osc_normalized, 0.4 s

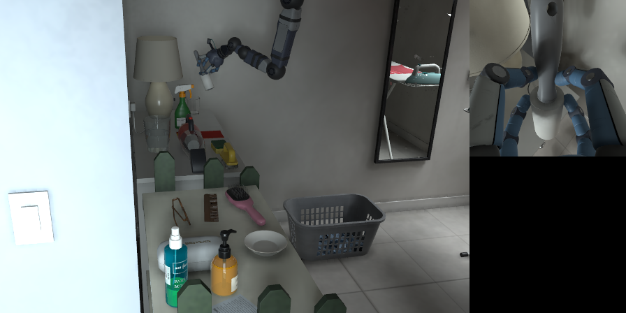R 354 -382 1145, 56 -60 -57, -79 -18 -58, 48, tips 0 -26 145, 19 3 144, 3 39 146, -41 -3 145. Base. Camera 749 2267 1668, -20 -91 -36, -98 21 2

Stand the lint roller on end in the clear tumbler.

[0.072, -0.027, -0.009, -0.141, -0.125, 0.014, 0.56, 0.000, 0.000, 0.000, 0.000, 0.000, 0.000, 0.000, 0.000, 0.000, 0.000, 0.000, 0.000, 0.000, 0.000, 0.000]
